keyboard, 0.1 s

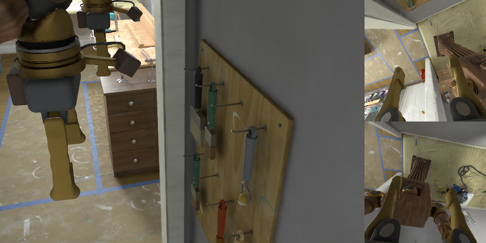R -139 265 373, 0 100 0, 17 0 -99, 100. L -184 303 820, 0 100 0, 17 0 -99, 100. Camera 1846, 0 49 87, 100 0 0

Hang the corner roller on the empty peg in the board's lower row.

R> r2 L> r1 x6
